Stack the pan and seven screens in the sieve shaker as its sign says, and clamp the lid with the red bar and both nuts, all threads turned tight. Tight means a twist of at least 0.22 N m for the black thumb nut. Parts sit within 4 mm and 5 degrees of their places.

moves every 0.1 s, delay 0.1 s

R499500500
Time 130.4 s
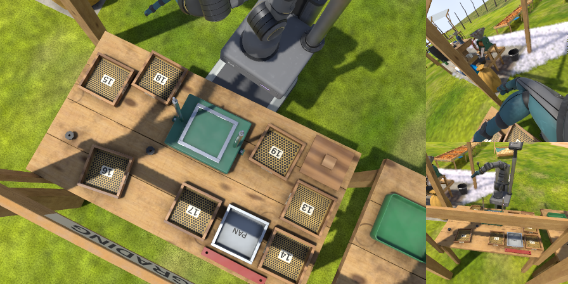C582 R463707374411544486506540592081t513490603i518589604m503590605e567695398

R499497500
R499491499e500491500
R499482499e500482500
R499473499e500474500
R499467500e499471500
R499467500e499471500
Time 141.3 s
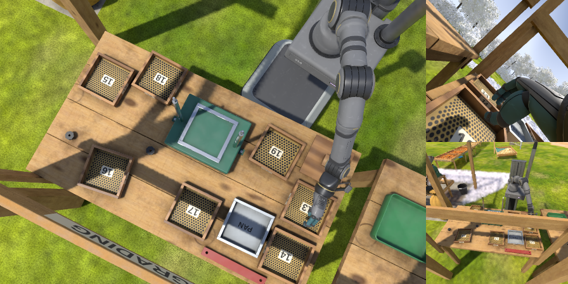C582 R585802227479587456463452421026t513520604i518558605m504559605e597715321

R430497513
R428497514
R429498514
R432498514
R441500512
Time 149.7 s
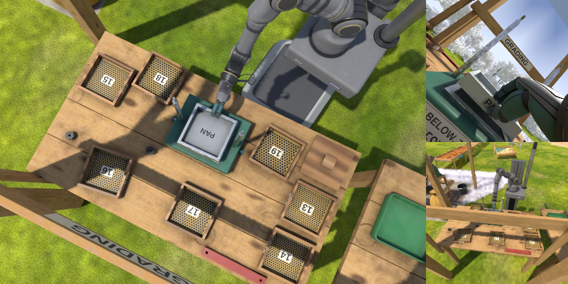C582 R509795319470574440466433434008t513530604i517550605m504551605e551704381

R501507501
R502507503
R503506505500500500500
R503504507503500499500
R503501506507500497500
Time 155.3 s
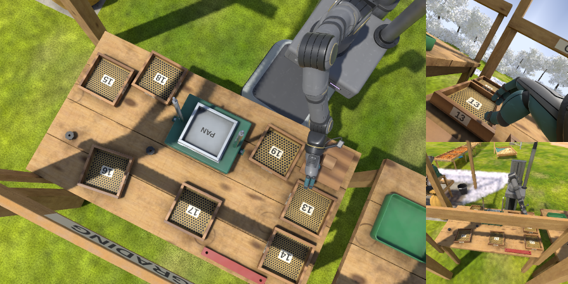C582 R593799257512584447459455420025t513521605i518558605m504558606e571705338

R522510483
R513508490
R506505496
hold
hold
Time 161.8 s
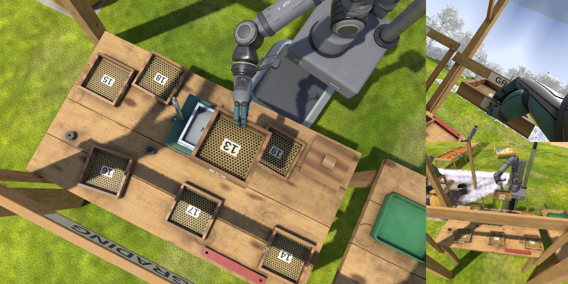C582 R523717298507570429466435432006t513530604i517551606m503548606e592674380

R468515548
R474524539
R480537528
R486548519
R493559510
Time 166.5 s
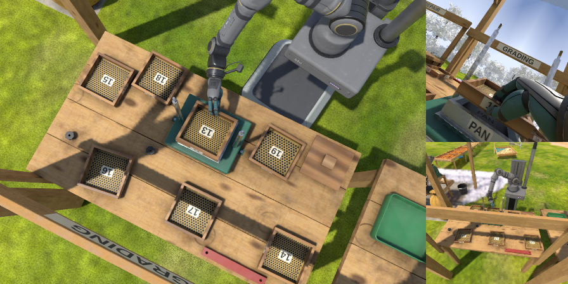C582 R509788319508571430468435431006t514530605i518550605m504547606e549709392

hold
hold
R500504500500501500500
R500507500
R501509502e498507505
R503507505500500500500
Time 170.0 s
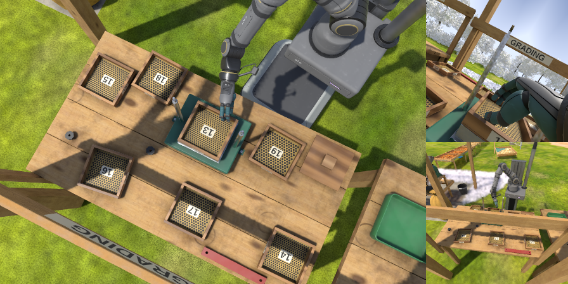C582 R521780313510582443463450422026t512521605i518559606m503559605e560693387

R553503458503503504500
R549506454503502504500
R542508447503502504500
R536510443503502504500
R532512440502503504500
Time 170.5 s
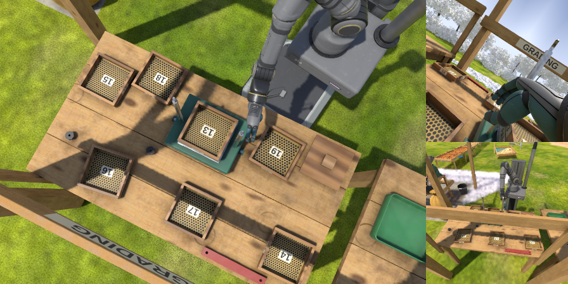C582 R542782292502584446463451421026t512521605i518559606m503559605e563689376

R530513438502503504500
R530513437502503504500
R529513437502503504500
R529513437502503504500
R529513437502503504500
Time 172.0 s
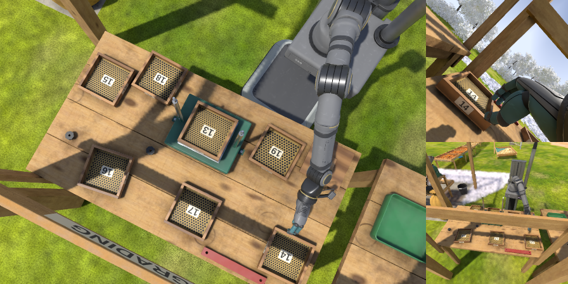C582 R576799218482588456463452420026t512521605i518559606m503559605e586719323

R510510474
R505507484
R502504493
hold
hold
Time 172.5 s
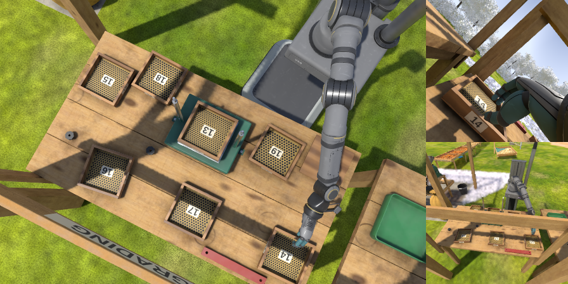C582 R580803209480588457462452420026t512521605i518559606m503559605e595733318

hold
hold
hold
R498499501
hold
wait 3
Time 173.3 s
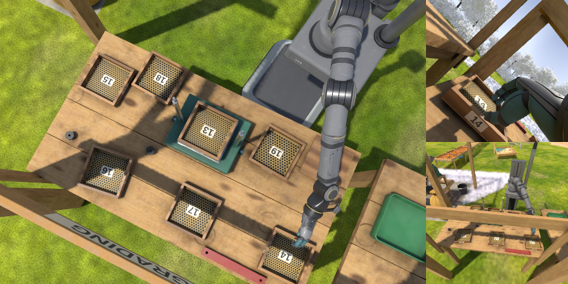C582 R580803209479588457462452421026t512521605i518559606m503559605e594733318

R499504500
R499511501
R499520501
R500525501t500504500i500496500m500497500
R500523500t500506500i500494500m500495500
R499518501500500501500t500506500i500494500
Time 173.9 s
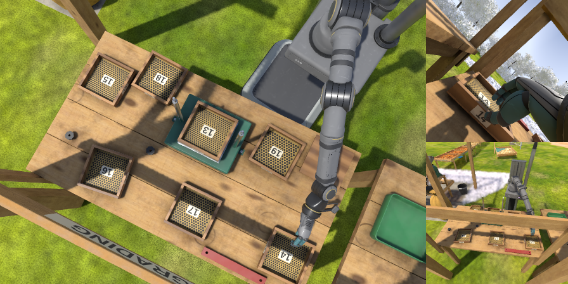C582 R580809209480588457462452421023t513522605i518557606m503557605e596740318

R499511501t500506500i500494500m500495500
Rt500505500i500494500m500495500
Rt500505500i500494500m500495500
Rt500500499i500496500m500495500
Rt500504499i500496499m500499500
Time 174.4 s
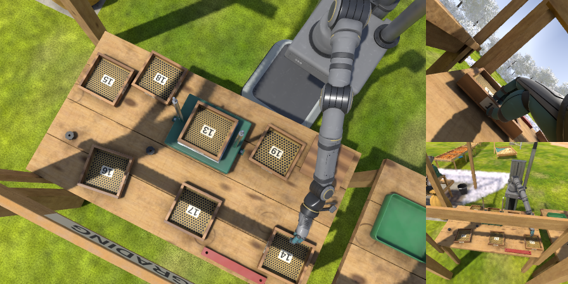C582 R580813209479588457463452421010t513528605i518551606m503551605e596743318

Rt501510497i499492497m500498499
Rt502516495i499489496m500497498
Rt502517494i499489495m500496497
Ri499488495m501495497
hold
R499497500
R499494500499500500500
R499486501498500501500
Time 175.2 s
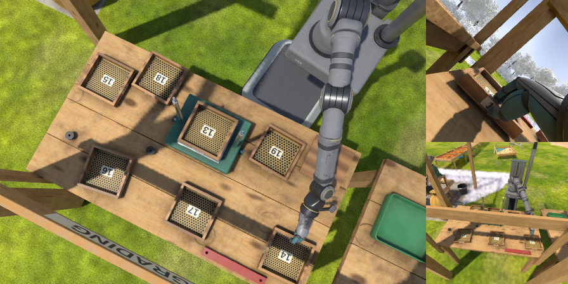C582 R580813209479588457463452420007t512530604i517549606m504550605e596743318

R499477502495500502500
R496467506493500503500
R492459512492500503500
R485453519492500503500
R480449527492500503500
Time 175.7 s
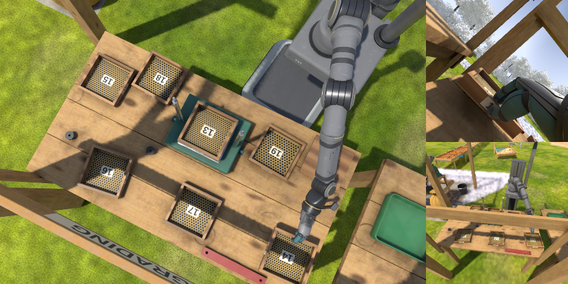C582 R578802211476584451464446424007t512530604i517549606m504551605e594733318

R474449534493500503500
R469450540
R465452545497501502500e477446532
R463454547498501501500
R463455548498501501500
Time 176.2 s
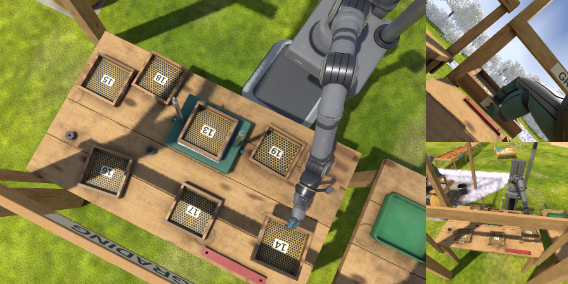C582 R566781227473579445466439428007t512530604i517549606m504551605e584705330

R463455548498500501500
R463455548498500501500
R463455547498500501500
R463455547498500501500
R463455547498501501500
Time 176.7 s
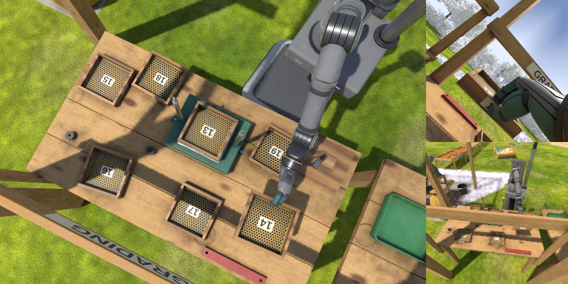C582 R553764245472578443467437430007t512530604i517549606m504551605e581691344

R462454547498501501500
R462454547498501501500
R462453545498500501500
R462452543
R462451541
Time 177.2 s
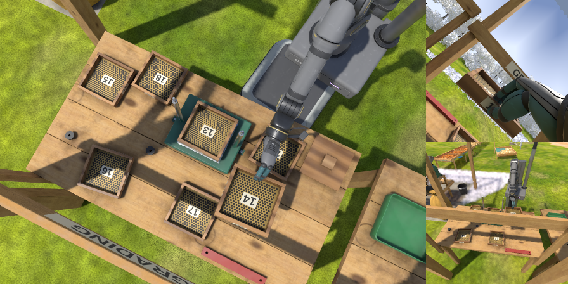C582 R536744265471576441467435432007t512530604i517549606m504551605e586678365

R463451540499501501500
R464453542
R466457545
R468464550
R471472555
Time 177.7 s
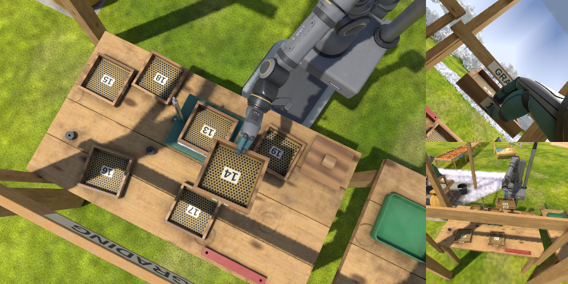C582 R522725283470575441468434432007t512530604i517549606m504551605e595673375

R474479560
R476484565
R478492564500501499500
R480501559
R484513549
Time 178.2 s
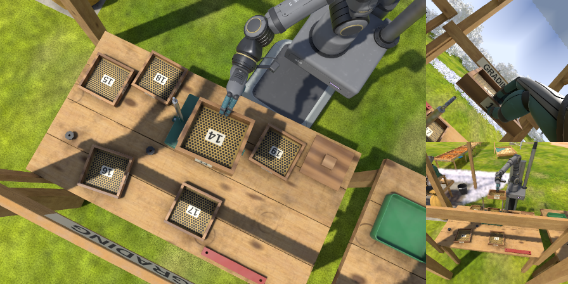C582 R513719306470575441467434432007t512530604i517549606m504551605e600672379

R487526539
R491540527
R494553516
R497563508t503515495i500488496m499493497
R499570503
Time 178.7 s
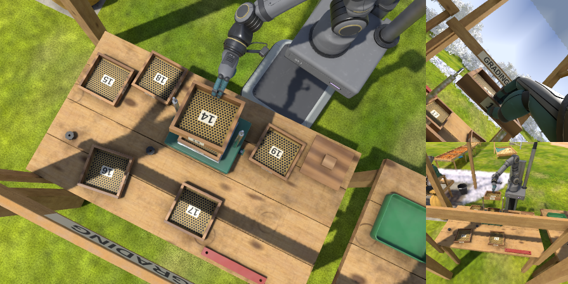C582 R509733319470575441466434433007t512530604i517549606m504551605e594673380

R500572500
R500573499m501494498e447524502
R500570500
R500566500
R501558500
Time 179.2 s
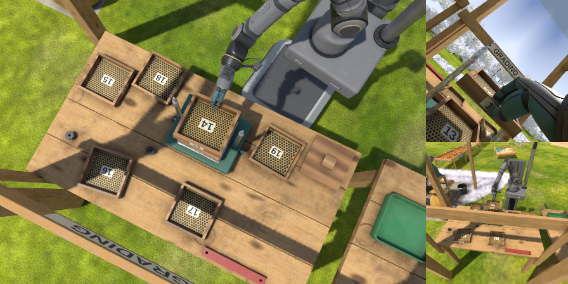C582 R509763319470575441466434433007t512530604i518549606m503550606e575681381

R500548500
R500536500
R500524500
R500513500
R501506500
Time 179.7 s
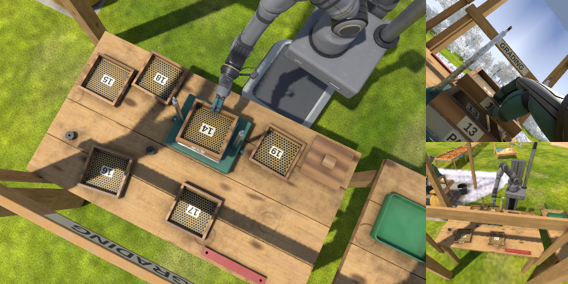C582 R509780319470575441466434433007t512530605i518549606m504550606e561692380

hold
hold
R500499500
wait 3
R500499499499500501500
R501499499
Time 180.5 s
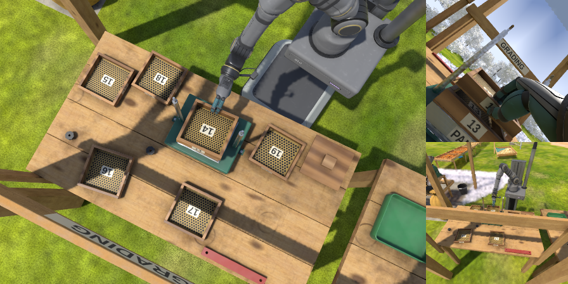C582 R509781319470575441466434433007t512530605i518549606m504550606e560693380

hold
hold
hold
hold
R500503499501503499500
R501506499502506499500
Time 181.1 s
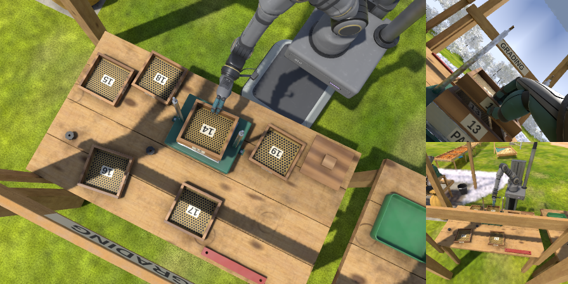C582 R509781319470575441467434433007t512530605i518549606m504550606e560693380

R502508501
R503507504501503499500
R503505506503501498500
R503502506507501496500t504515495i500489496m500493497
R501500502512500494500
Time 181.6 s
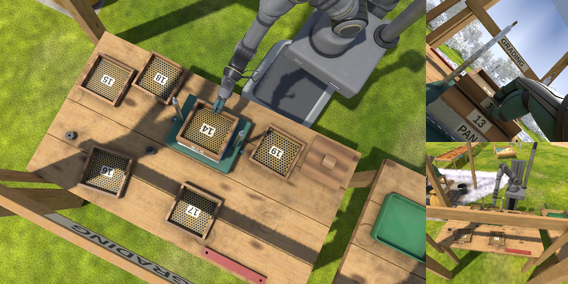C582 R510784320469578446462437432007t512530605i518549606m504550606e560692380

R499499499515500493500
R498499497
R498500498506500497500t502511496i499492497m500495497
Rt501504499i499497499m500498499
Rt500499500i500501500m500501500
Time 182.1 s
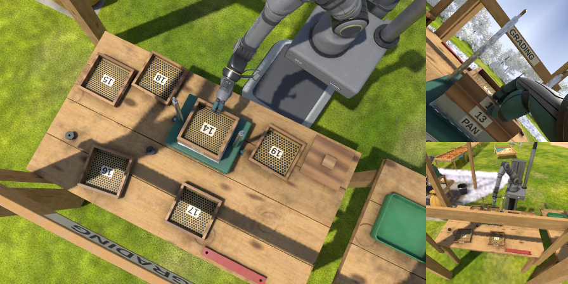C582 R510784320474587458458450424007t513530605i519549606m503550606e564688378

Rt500499500i500501500m500501500
Rt500498500i500502500m500502500
Rt500497500i500502500m500502500
Rt500494500i500507500m500506500
Rt500494500
Rt500496500i499504500m500503500
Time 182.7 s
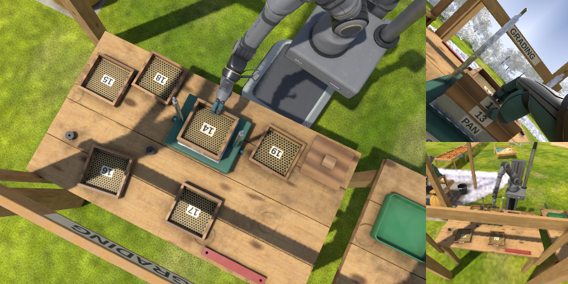C582 R510784320475587458458451424018t513525605i519555606m503555606e564688378

Ri499501499
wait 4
R500497500t500498500i500502500m500502499
R500493500t500499500i500501500m500501499
R499485499
R498479499
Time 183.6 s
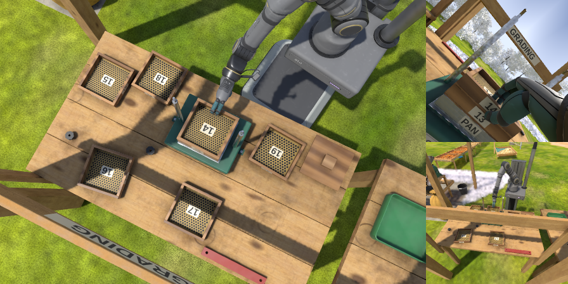C582 R510784320475587458458451424024t513521605i518558605m503558605e565688378

R492474498
R486474497
R480477496
R478483496
R479491496
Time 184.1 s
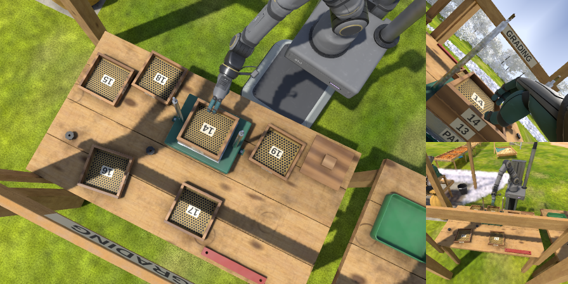C582 R506774319475587458458451424024t513521605i518558605m503558605e570684378

R482498497501500499500
R488501498
hold
hold
hold
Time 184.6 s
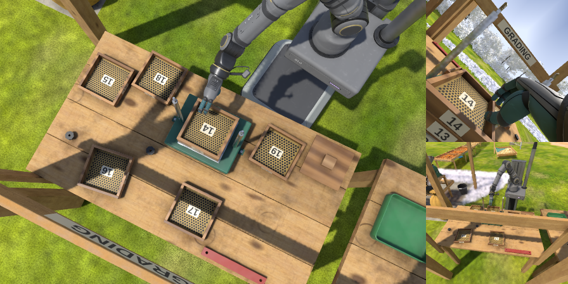C582 R500773318476588458457452424024t513521605i518558605m503558605e568685378

hold
B499497500
B498490500
B495480500
B492468500
B489458500
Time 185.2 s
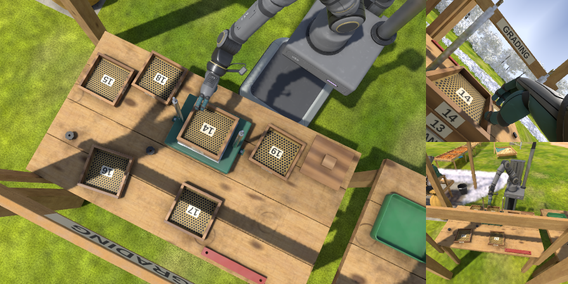C582 R496773322475588459457452423024t513521605i518558605m503558605e565685381

B488450500
B486443500
B485437500
B483434499
B483433499
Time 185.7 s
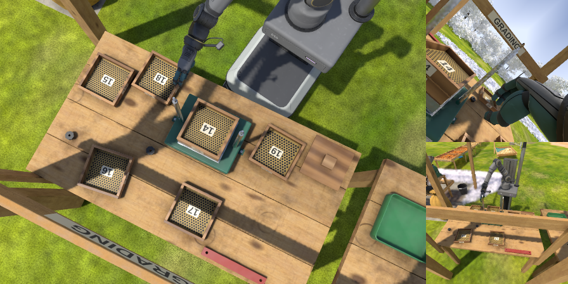C582 R477773345475588458457452424024t513521605i518558605m503558605e547685402

B483434500
B484436500
B485441500
B487447500
B489455500
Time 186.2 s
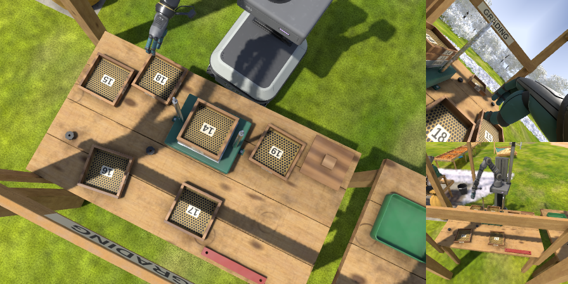C582 R453773374476588458457452424024t513521605i518558605m503558605e521685433

B491464500
B494474500
B496486500
hold
hold
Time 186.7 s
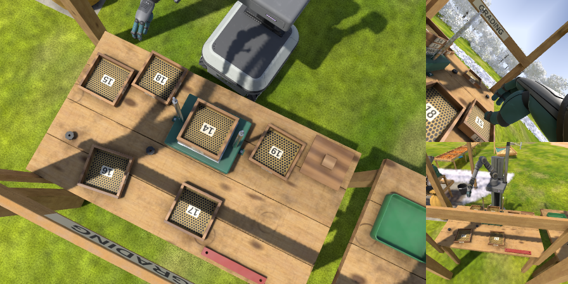C582 R445773383476588458457452424024t513521605i518558605m503558605e513685442

hold
hold
hold
hold
R495504498
R489509497
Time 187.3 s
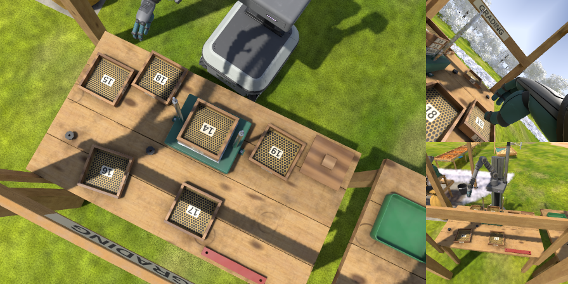C582 R445773382475588458457452424024t513521605i518558605m503558605e513686442

R478518494501499499500
R468526492
R457535489501499499500
R451542487501499499500
R447545486501499499500
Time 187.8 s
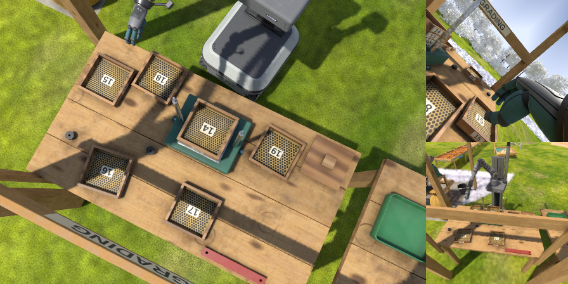C582 R436780380477588459458453423024t513521605i518558605m503558605e505694440

R448546486502499499500
R454542488
R463536490501499500500
R475527493
R485518495
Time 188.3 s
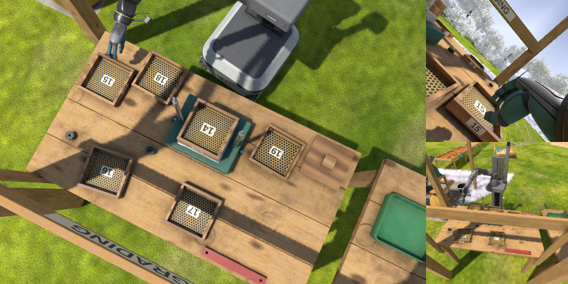C582 R416798375479589460458455421024t513521605i518558605m503558605e492718435

R492510498
hold
hold
hold
hold
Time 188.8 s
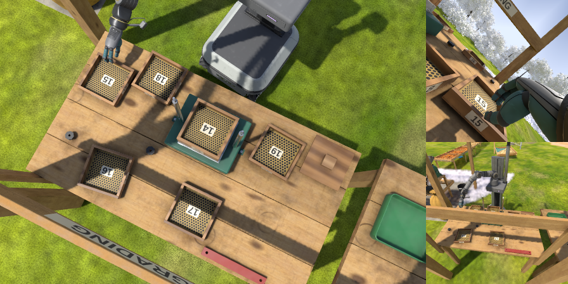C582 R412803374479589460459455421024t513521605i518558605m503558605e490725433

R500505500
R500512500
R500521500
R500526499t500504500i500498500m500498500
R500524499t500506500i500495500m500496500
R500519500
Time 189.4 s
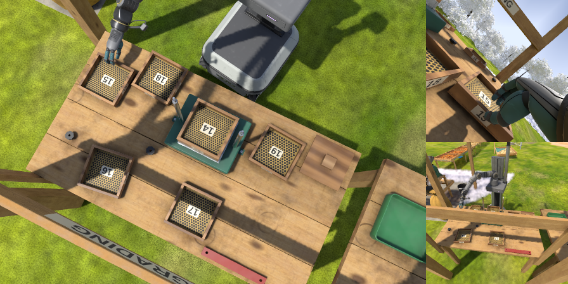C582 R412808374479589460459455421024t513521605i518558605m503558605e489730433

R500511500t500505500i500495500m500496500
Rt500505500i500495500m500496500
Rt500505500i500495500m500496500
Rt500505500i500495500m500496500
Rt500500499i499500500
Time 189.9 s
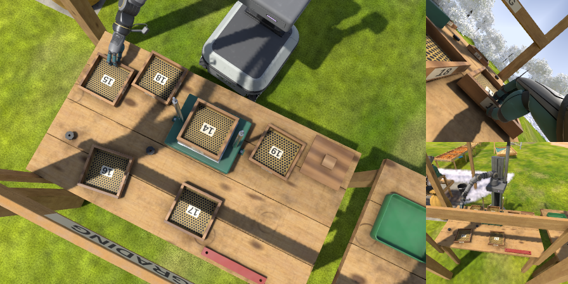C582 R412813374479589460459455421010t513529605i518551606m503552605e489735433

Rt500506497i499496498m500499499
Rt501512496i499492497m500498499
Rt501516494i500489496m501496498
R500500500
Rt501514495
R500498500500499500500
R500494500
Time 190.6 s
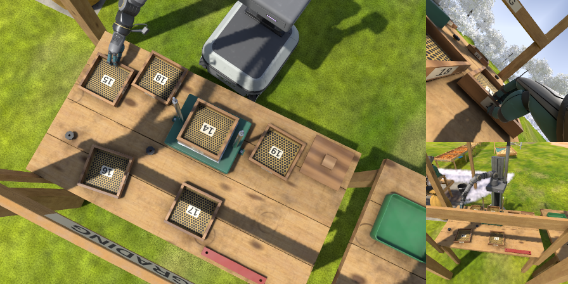C582 R412813374479589460459455421007t513531604i519550605m504551605e489735433

R500487500499499501500
R501478500498500501500
R501466500496500502500
R502454500494500503500
R504444498492500504500t503513496m500494497
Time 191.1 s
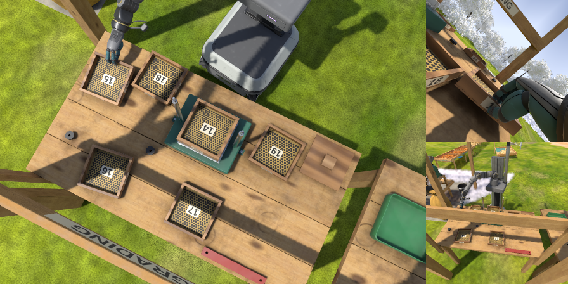C582 R412806374478588458460453422008t512531604i519550605m504552606e489730433

R508438497491500504500e509455514
R514435493492500504500e512453513
R519434489493500504500
R524434485494499503500
R528436483495499502500
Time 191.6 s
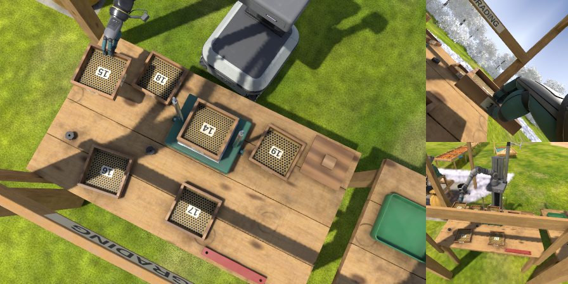C582 R418778370473582449463442428008t512531604i519550605m504552605e495707438

R530437482496499501500
R531437480497500501500
R532437480497500501500
R532437480497500502500
R532438480497500502500
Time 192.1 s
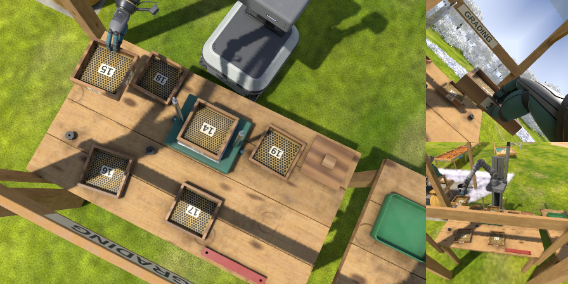C582 R429755363472579446464439430008t512531604i519550605m504552605e506693438

R533439479497500502500
R534443476497499501500t504513495m500493496
R535449472
R536457466498499501500
R538464461498500501500
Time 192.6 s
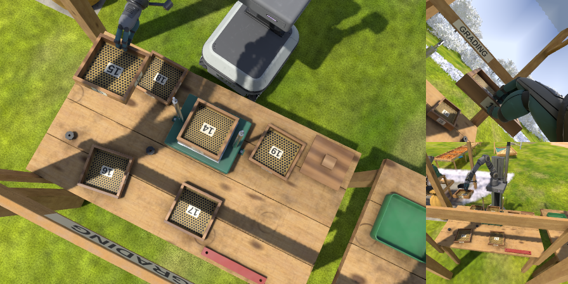C582 R444730352470577443465436432007t514531604i519550605m504551605e524679437

R541472455
R543479451
R544484447499499500500
R544487445
R545488445
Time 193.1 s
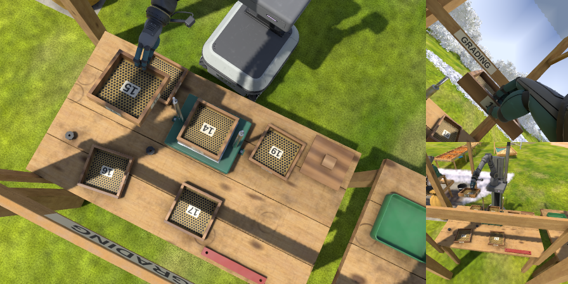C582 R459722334470576442465435432007t514531604i519550605m504551604e530677434

R545489446
R547490452
R549491461
R552492473
R555493487
